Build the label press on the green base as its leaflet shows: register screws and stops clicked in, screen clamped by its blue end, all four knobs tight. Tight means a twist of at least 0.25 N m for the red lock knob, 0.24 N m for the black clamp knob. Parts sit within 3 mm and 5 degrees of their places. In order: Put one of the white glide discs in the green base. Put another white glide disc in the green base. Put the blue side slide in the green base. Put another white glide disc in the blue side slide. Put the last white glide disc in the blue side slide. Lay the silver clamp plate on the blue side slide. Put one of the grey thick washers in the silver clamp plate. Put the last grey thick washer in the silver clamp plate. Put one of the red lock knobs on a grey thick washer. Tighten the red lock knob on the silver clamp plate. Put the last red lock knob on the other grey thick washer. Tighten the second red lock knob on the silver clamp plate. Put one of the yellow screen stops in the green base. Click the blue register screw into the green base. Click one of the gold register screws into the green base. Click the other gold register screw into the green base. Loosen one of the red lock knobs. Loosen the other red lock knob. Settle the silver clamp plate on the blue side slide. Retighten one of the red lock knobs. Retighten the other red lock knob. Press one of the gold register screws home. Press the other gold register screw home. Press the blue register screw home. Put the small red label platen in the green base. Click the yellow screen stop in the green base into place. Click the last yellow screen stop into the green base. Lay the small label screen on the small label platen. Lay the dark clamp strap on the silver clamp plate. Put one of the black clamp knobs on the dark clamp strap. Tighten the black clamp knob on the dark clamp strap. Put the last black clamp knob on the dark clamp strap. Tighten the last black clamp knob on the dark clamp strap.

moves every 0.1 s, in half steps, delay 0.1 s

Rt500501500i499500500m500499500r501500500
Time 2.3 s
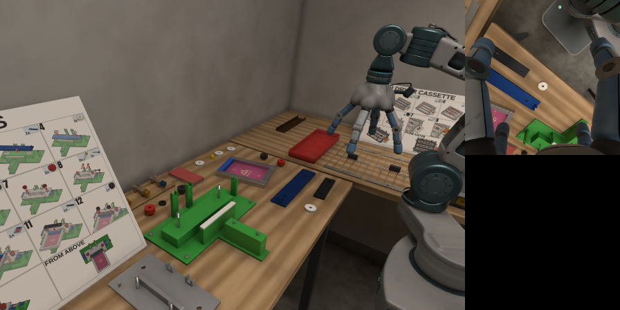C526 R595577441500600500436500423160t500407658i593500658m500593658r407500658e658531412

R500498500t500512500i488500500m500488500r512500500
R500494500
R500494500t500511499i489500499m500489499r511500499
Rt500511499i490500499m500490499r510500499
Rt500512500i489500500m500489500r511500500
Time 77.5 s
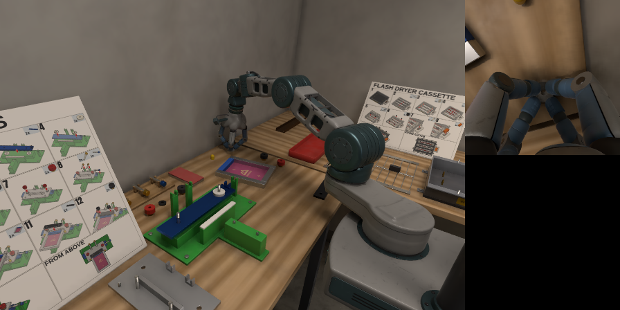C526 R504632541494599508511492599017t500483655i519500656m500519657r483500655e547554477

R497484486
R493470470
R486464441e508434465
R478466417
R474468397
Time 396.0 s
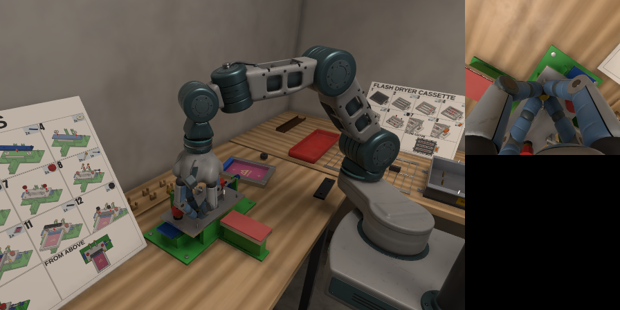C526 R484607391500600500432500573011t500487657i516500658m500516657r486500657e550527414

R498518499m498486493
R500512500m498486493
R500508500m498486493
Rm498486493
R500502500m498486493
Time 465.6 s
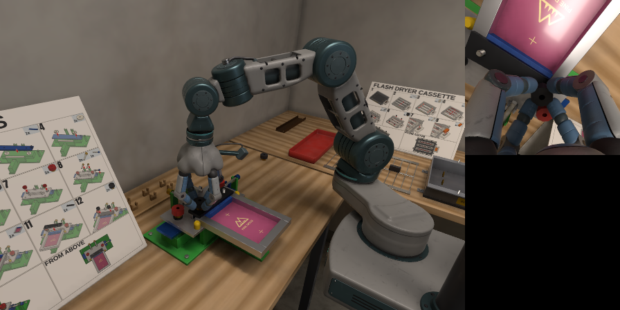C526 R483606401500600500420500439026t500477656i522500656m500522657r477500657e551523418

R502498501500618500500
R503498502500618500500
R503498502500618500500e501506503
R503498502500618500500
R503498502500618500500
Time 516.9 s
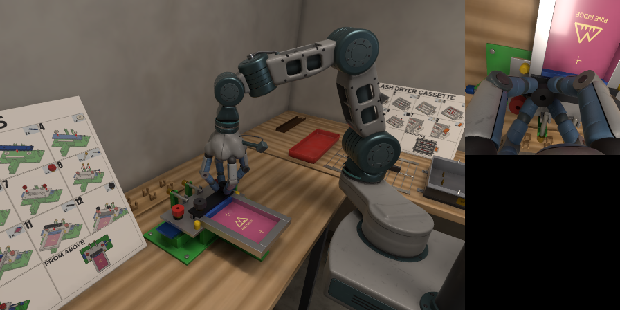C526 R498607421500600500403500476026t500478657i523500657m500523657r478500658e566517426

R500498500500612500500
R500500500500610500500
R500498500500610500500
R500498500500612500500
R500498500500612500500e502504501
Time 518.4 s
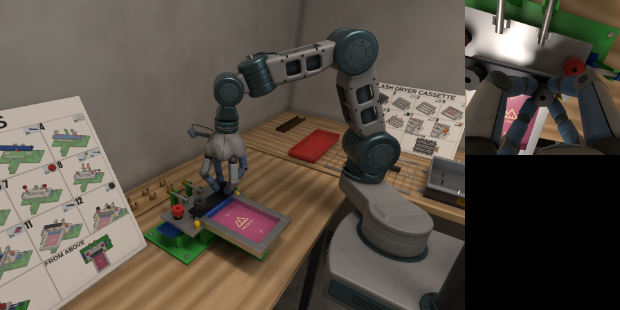C526 R498607421500600500594500535026t500478657i523500657m500523657r478500658e566518426

R502498501500504500500
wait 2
Rt500510495i484500492m500484492r517500492
Rt500504499i495500498m500494498r506500498
Rt500499500i501500500m500501500r499500500
Rt500497500i503500500m500503500r497500500
Rt500495500i505500500m500505500r495500500
R500500500t500494499i506500499m500506499r494500499
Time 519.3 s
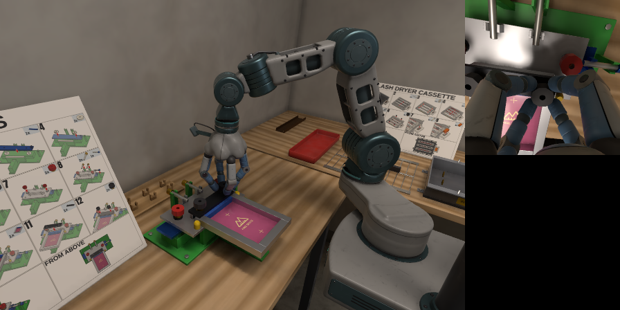C526 R498607421500600500595500531031t500475658i525500658m500525658r475500658e566518426

Rt500496500i504500500m500504500
hold
R500500500500492500500r499500500
R500496500500454500500
R500494500500414500500
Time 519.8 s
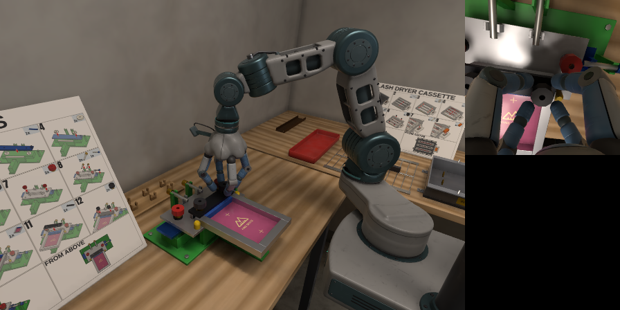C526 R498607421500600500594500533041t500470658i530500657m500530657r469500657e566518426

R500494500500394500500r501500500
R500498500500390500500
R500500500500388500500
R500500500500388500500
R500500500500390500500
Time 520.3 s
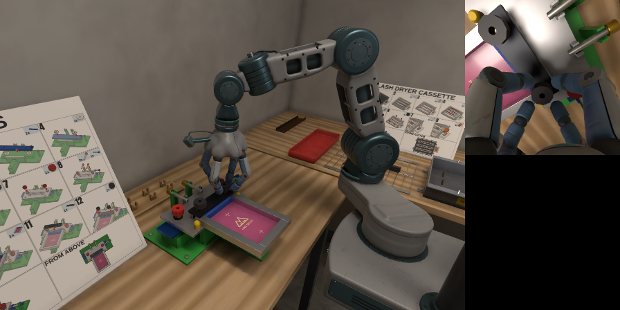C526 R498606421500600500531500595041t500470658i530500657m500530657r470500657e566517426

R500500500500390500500
R500500500500390500500
R500500500500390500500
R500500500500390500500e502506501
R500500500500388500500
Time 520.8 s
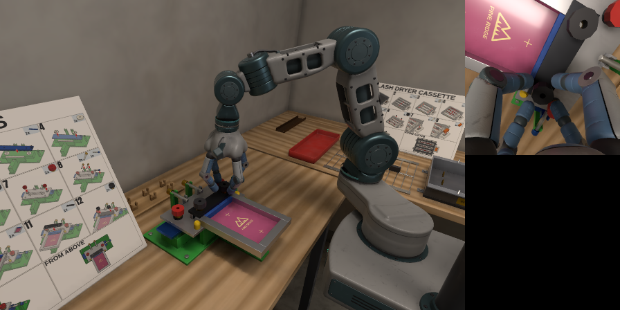C526 R498606421500600500435500576041t500470658i530500657m500530657r470500657e566517426

R502500501498388499500
R499500502498390499500
R499500502500390500500
R501498498500390500500
R501500498500390500500
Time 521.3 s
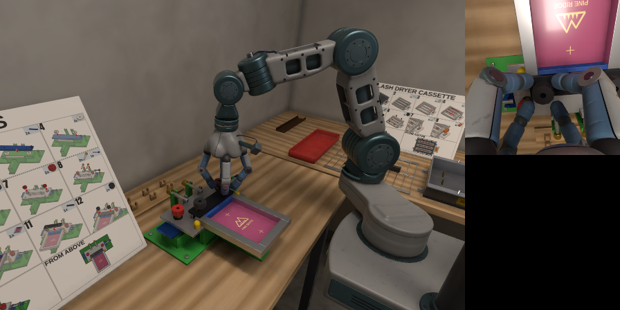C526 R498606422500600499401500483041t500470658i530500657m500530657r470500657e566518427

R498500499500388500500
R500500500500388500500
R500500500500390500500
R500500500502390501500e503506499
R500500500502390501500
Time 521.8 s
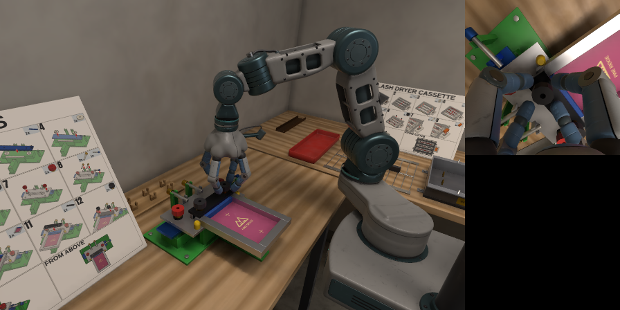C526 R498606421500600499464500407041t500470658i530500657m500530657r470500657e566517426

R503502499500390500500
R500506500500398500500t500505500i495500500m500495500r505500500
R499506502500434500500
Rt500505500i495500500m500495500r505500500
Rt500505500i495500500m500495500r505500500
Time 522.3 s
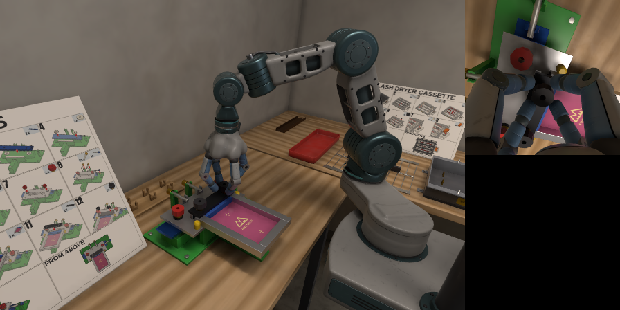C526 R498607422500600500550500413034t500474658i527500657m500527658r474500657e566518426

Rt500505500i495500500m500495500r505500500
Rt500505500i495500500m500499500r499500500
Rt500503498i497500498m500496498r504500498
Rt500508496i489500495m500487494r513500494
Rt500510495i485500493m500483492r518500492
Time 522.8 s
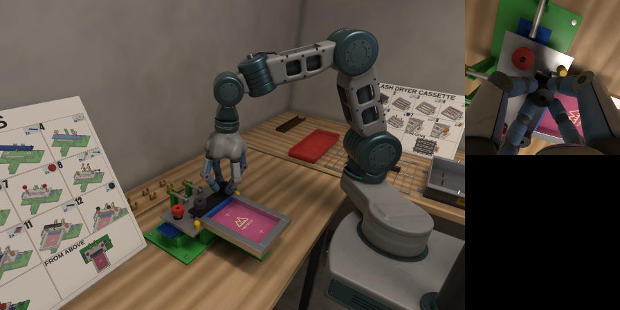C526 R498607422500600500551500414027t500478658i522500657m500524658r476500658e566518426

Rr516500493
R500500500500508500500
R500500500500546500500
R500498500500586500500
R500498500500606500500t500510495i485500492m500484492r516500492
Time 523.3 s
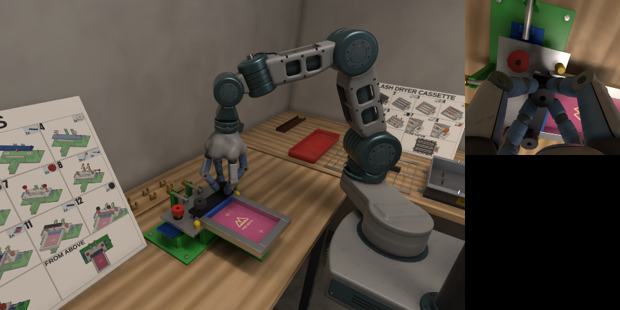C526 R498607422500600500530500405025t500479657i521500657m500523657r477500657e566518426

R500500500500610500500t500511494i483500491m500481491r518500491
R500498500500612500500t500513494i481500490m500479490r520500490e502502501
R498498499500612500500t500513494m500478489r521500490
R498498499500612500500i481500490
R497498501500610500500
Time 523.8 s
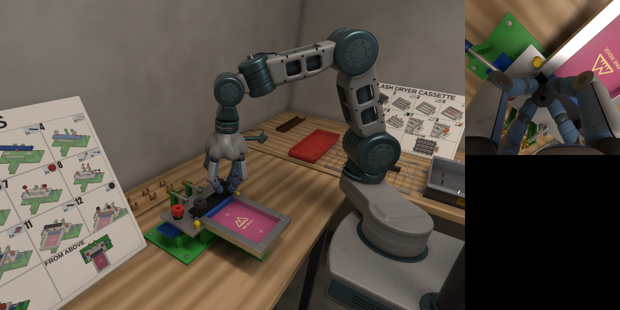C526 R498607421500600500434500424024t500479657i521500657m500522657r478500657e566518426

R499498502500610500500
R499498502500610500500e503504502
R499498502500612500500
R499498502500612500500
R499498502500612500500
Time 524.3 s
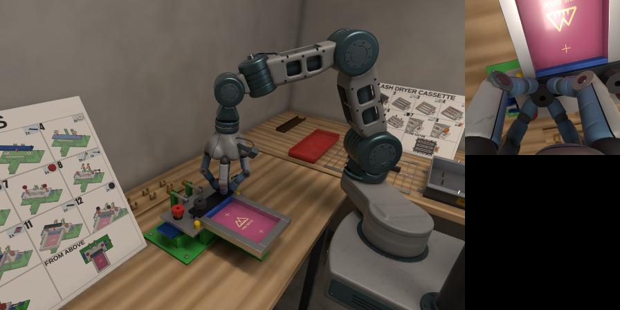C526 R498607421500600500401500517024t500479657i521500657m500522657r478500657e566518426

R499498502500610500500
R499498502500610500500
R499498502500612500500
R501498503500612500500
R501498503500612500500e503506502
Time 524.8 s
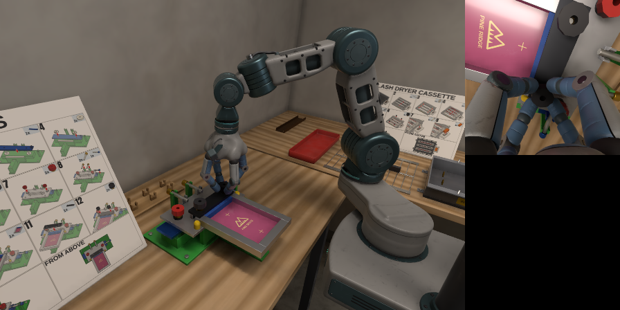C526 R498607421500600500463500593024t500479657i521500657m500522657r478500657e566517426

R501498503500612500500
R501498503500610500500
R501498503500610500500
R502498501502612501500
R502498501502612501500
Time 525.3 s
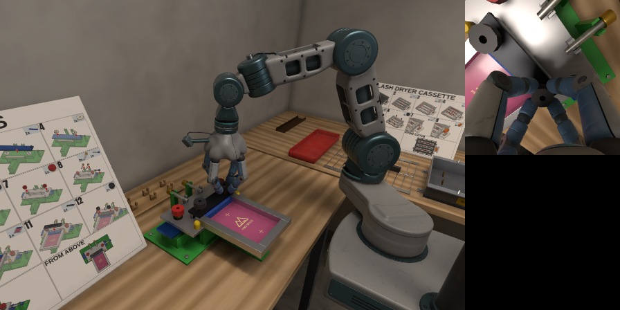C526 R498607421500600500561500580024t500479657i521500657m500522657r478500657e566518426

R502498501500604500500
R502498501500564500500
R502498501500524500500
Rt500511495i483500491m499482491r518500491
Rt500509496i485500493m499484493r516500493
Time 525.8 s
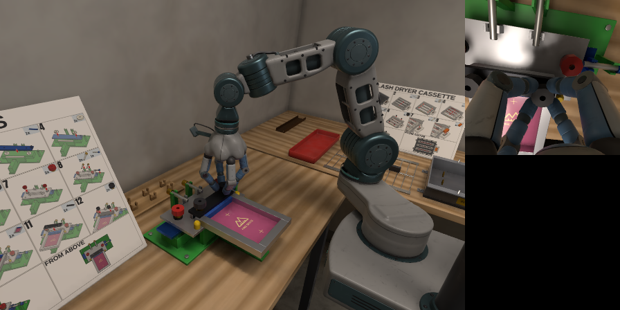C526 R498607421499600500595500531024t500479657i521500657m500522657r478500657e566517426

Rt500507497i490500495m499489495r511500495
Rt500502499i496500498m500496498r504500498
Rt500499500i501500500m500501500r499500500
Rt500497500i503500500m500503500r497500500
R502498501t500496500i505500500m500505500r496500500
Rt500493500i507500500m500506500r494500500
Ri505500500m500504500r496500500
Rt500497500
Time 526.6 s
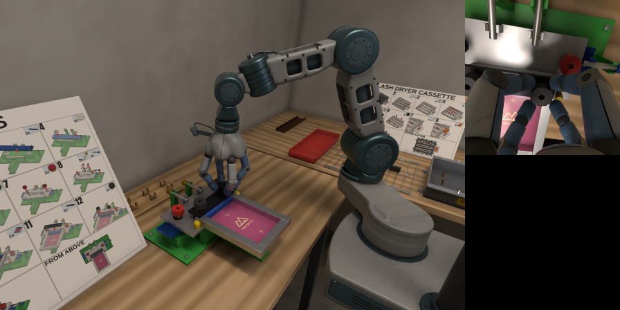C526 R498607422500600500595500531038t500472657i528500657m500529658r471500658e566517426

R500500500500492500500
R500496500500454500500
R501492498500414500500
R501494498500394500500
R500498500500390500500
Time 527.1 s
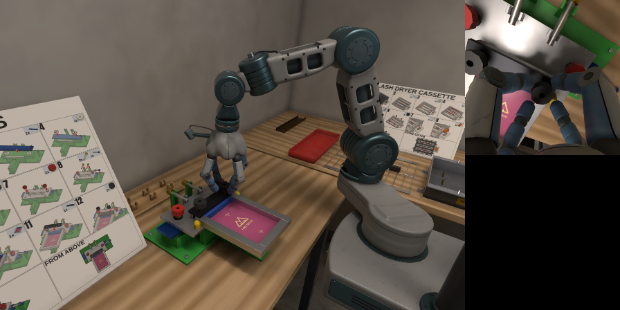C526 R498606421499600500574500568041t500470657i529500657m500530658r470500658e567517426

R500500500500388500500
R500500500500388500500e499508502
R500500500500390500500
R500500500500390500500
R498500499500390500500
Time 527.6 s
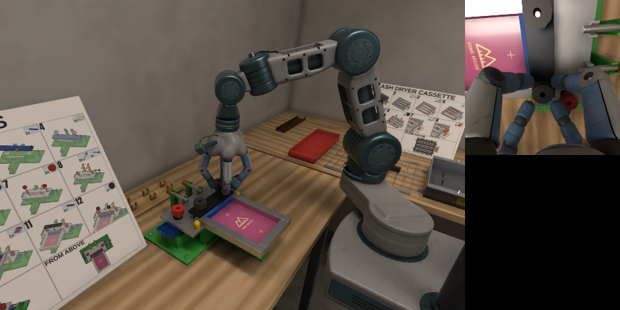C526 R498606422499600500480500598041t500470657i530500657m500530658r470500658e567518426

R498500499500390500500
R502500501500390500500
R502500501500388500500
R500500500501388498500
R498500499501390498500
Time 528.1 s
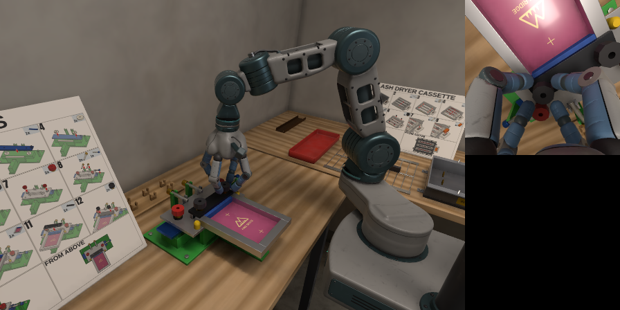C526 R498606421500600500406500533041t500470657i530500657m500530658r470500658e567517426

R498500499500390500500
R500500500500390500500e502508501
R502500501500390500500
R502500501500390500500
R498500499500390500500
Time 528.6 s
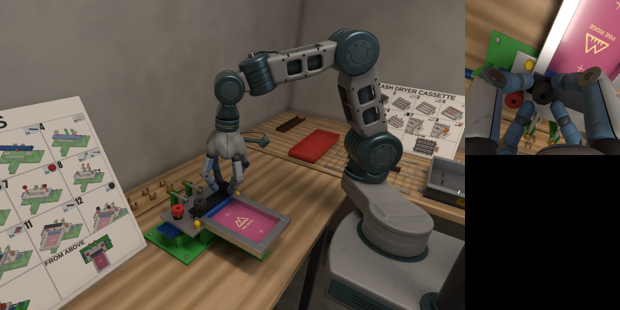C526 R498606421500600500422500437041t500470657i530500657m500530658r470500658e567518426

R500500500500388500500
R500500500500388500500
R500500500500390500500
R500504500500390500500
R500506500500398500500t500505500i496500500m500495500r505500500
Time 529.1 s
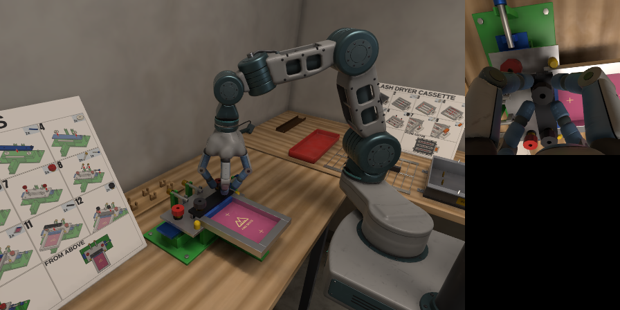C526 R498606421500600500514500401041t500470657i530500657m500530658r470500658e566518426

R500504500500436500500
R500502500500476500500t500505500i496500500m500495500r505500500
Rt500505500i496500500m500495500r505500500
Rt500505500i496500500m500495500r505500500
Rt500505500i496500500m500495500r501500500
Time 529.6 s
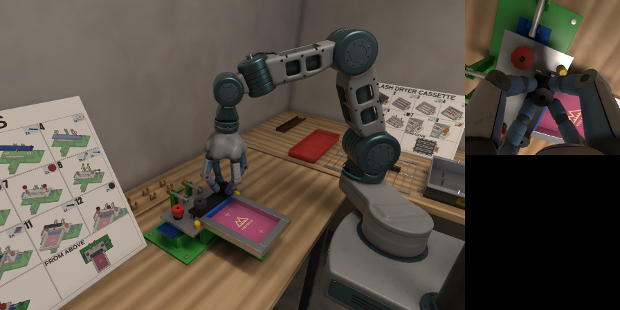C526 R498607421500600500551500414028t500477658i524500657m500524658r476500658e566518426

Rt500499499i496500500m500500499
Rt500505498i495500498m500493497r508500497
R500500500t500513494i483500492m500480490r521500490
Rt500517492i478500488m500475487r526500486
R500498500502508501500
R500498500502546501500r524500487
R500498500500588500500
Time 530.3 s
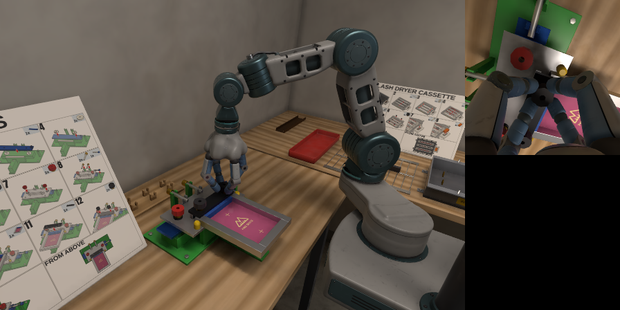C526 R498607421500600500545500411024t500479657i521500657m500522657r478500657e566518426

R500498500500610500500t500516492i478500487m500475486r525500486e503506502
R500498500500614500500t500518491i475500485m500472484r528500484
R500498500500614500500t500520489i472500482m500469481r531500481
R500498500500614500500t500521488i471500482m500468480r533500480
R500498500500614500500
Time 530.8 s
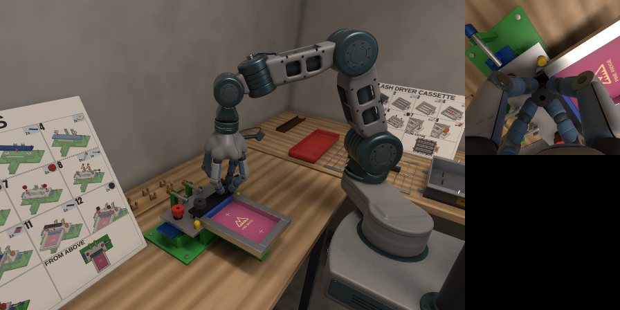C526 R498607421500600500449500414023t500479657i521500657m500521657r479500657e566518426

R500498500500612500500
R500498500500612500500
R500498500500610500500
R499498502500596500500
R501498503500580500500
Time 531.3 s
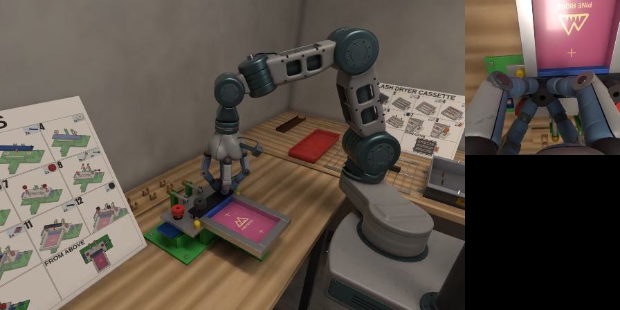C526 R498607421500600500400500499023t500479657i521500657m500521657r479500657e566518426

R501496503500572500500
R501496503498570499500e501504503
R502498501500568500500
R502496501500568500500
R502496501500570500500
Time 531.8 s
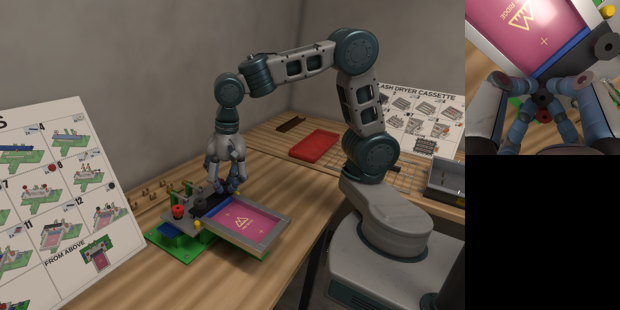C526 R498607421499600500420500560023t500479657i521500657m500521657r479500657e566518426

R502496501500570500500
R502496501500568500500
R502496501500568500500
R502496501500570500500
R502496501500570500500
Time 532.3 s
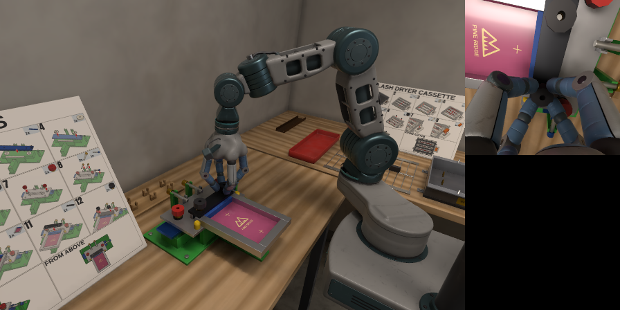C526 R498607421500600500472500596023t500479657i521500657m500521657r479500657e566517426

R502496501500570500500e503508502
R502496501500570500500
R502496501500568500500
R502496501500568500500
R502496501499570502500
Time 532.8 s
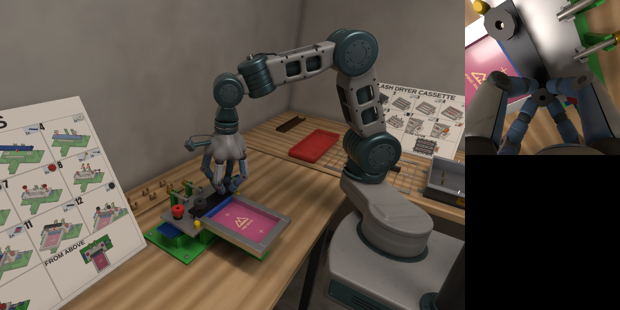C526 R498607421500600500535500594023t500479657i521500657m500521657r479500657e566518426

R502496501499570502500
R502496501500570500500t500520489i470500481m499468480r532500480
R500500500500492500500
hold
hold
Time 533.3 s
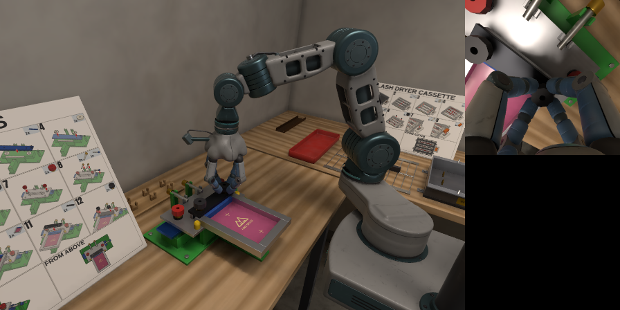C526 R498607421500600500561500579023t500479657i521500657m500521657r479500657e566518426

hold
hold
R500500500500510500500
R500500500500522500500
R500500500500526500500
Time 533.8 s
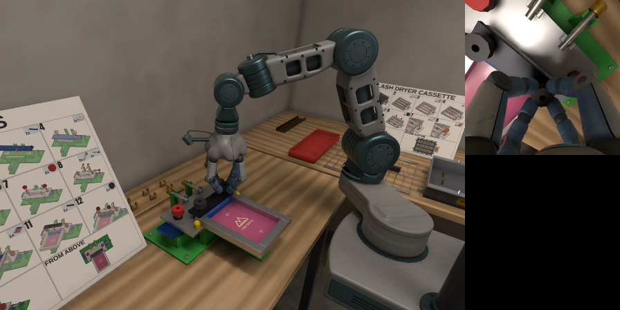C526 R498607421500600500565500576023t500479657i521500657m500521657r479500657e566518426

R500498500500526500500
R500498500500518500500
hold
hold
Rt500516492i477500486m499475486r525500486
Rt500505498i492500496m500491496r509500496
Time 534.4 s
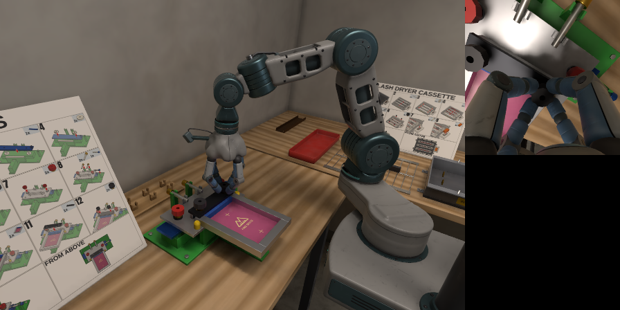C526 R498607421500600500575500567023t500479657i521500657m500521657r479500657e566518426

Rt500499500i501500500m500501500r499500500
Rt500497500i503500500m500503500r497500500
Rt500495500i505500500m500505500r495500500
Rt500491500i509500500m500508500r491500500
Rt500493500i507500500r493500499
Rm500504500r496500500
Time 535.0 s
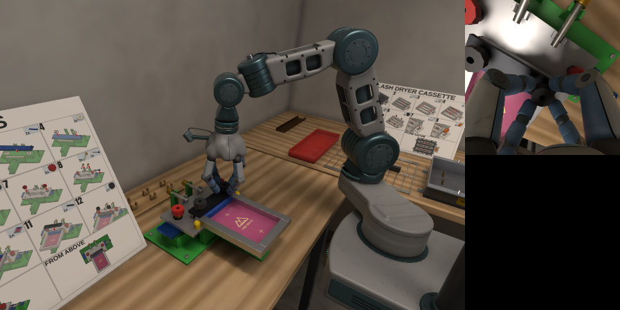C526 R498607421500600500576500566036t500473657i527500657m500527658r473500658e566518426

hold
hold
R502496501
R504480500
R508462503t500494501i507500501m500507500r494500500
R530446512t500482501i518500501m500519500r482500500
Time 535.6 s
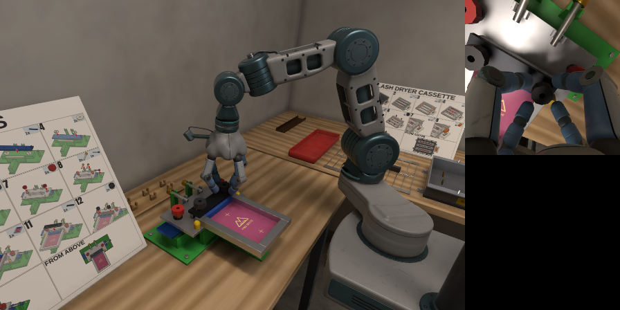C526 R498605421500600500576500565044t500469657i531500657m500531658r468500658e567517426

R557438522t500478500i522500500m500522500r478500500
R582440532
R594448535
R595458537
R590466534
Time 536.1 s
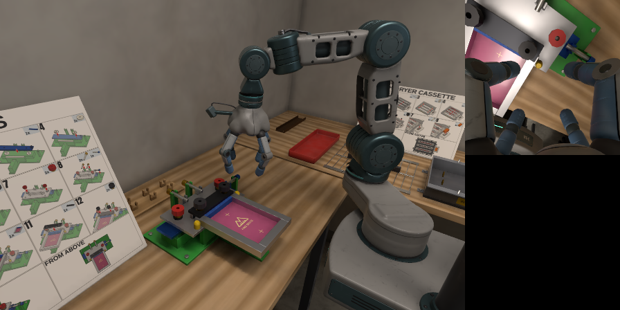C526 R514590428499600500576501565088t500446657i553500657m500553658r447500658e586513429

R571476527
R550484518
R525492509
hold
R500500500
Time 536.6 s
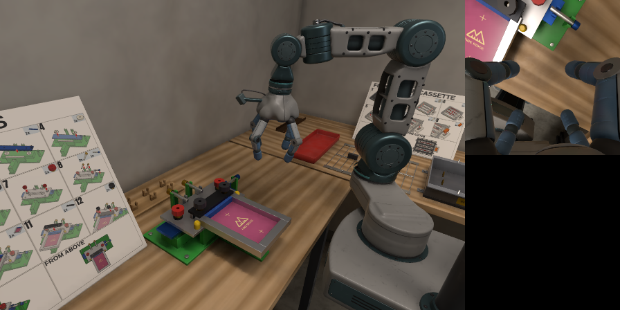C526 R531584434499600500576501565090t500445657i554500657m500554658r446500658e603511429

hold
hold
hold
hold
hold
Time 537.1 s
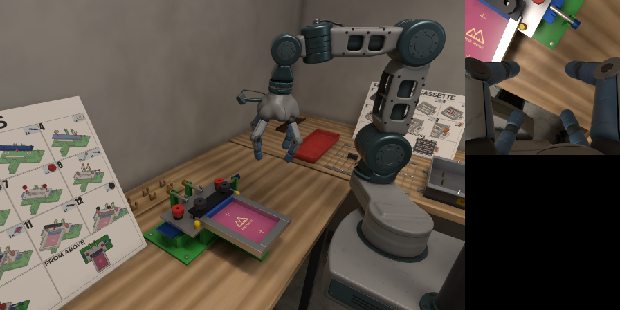C526 R531584434500600500576500565090t500445657i554500657m500554658r446500658e602511429

hold
hold
hold
hold
hold
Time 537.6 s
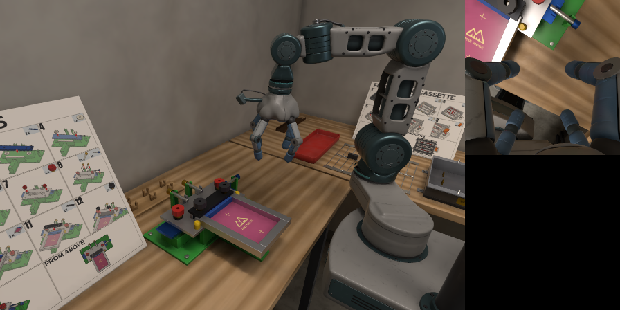C526 R531584434500600500576500565090t500445657i554500657m500554658r446500658e602511429

done
